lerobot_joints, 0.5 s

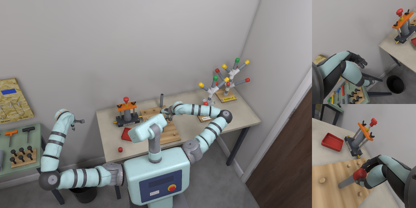R joints 87 91 -63 131 95 -63 59, 481 -195 157, 1 5 -100, 88 48 3, 21, tips 12 23 104, 20 58 106, 4 55 105. L joints 68 126 -22 113 142 -90 53, 418 383 362, 0 0 -100, -100 0 0, 40, tips 12 -13 105, 20 -66 106, 5 -65 105. Torso joints 148. Base. Camera -509 231 1417, 65 -24 -72, -31 -95 3
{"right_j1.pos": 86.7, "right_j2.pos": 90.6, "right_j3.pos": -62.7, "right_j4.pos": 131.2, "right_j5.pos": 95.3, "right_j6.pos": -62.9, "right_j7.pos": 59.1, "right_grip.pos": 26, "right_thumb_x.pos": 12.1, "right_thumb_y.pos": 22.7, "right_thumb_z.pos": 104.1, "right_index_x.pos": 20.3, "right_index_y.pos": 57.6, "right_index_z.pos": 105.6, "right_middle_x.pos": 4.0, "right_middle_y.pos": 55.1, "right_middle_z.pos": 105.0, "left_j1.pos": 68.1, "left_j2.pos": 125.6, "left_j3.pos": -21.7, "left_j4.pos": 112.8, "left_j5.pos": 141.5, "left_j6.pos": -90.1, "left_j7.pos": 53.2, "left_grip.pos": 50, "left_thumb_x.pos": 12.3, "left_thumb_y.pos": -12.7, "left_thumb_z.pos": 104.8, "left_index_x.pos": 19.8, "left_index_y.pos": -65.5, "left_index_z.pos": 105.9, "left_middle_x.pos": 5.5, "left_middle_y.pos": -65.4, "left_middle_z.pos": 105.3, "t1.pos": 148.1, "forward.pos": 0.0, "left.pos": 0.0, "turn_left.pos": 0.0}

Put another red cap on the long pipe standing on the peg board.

{"right_j1.pos": 84.7, "right_j2.pos": 89.9, "right_j3.pos": -63.5, "right_j4.pos": 131.4, "right_j5.pos": 92.1, "right_j6.pos": -61.5, "right_j7.pos": 59.7, "right_grip.pos": 6, "right_thumb_x.pos": 16.6, "right_thumb_y.pos": 56.6, "right_thumb_z.pos": 88.1, "right_index_x.pos": 17.1, "right_index_y.pos": 35.8, "right_index_z.pos": 97.7, "right_middle_x.pos": 4.0, "right_middle_y.pos": 40.1, "right_middle_z.pos": 99.0, "left_j1.pos": 67.7, "left_j2.pos": 125.3, "left_j3.pos": -21.1, "left_j4.pos": 112.6, "left_j5.pos": 141.5, "left_j6.pos": -90.4, "left_j7.pos": 53.4, "left_grip.pos": 50, "left_thumb_x.pos": 12.4, "left_thumb_y.pos": -12.5, "left_thumb_z.pos": 104.8, "left_index_x.pos": 19.8, "left_index_y.pos": -66.2, "left_index_z.pos": 105.9, "left_middle_x.pos": 5.5, "left_middle_y.pos": -65.4, "left_middle_z.pos": 105.3, "t1.pos": 147.6, "forward.pos": 0.0, "left.pos": 0.0, "turn_left.pos": 0.0}
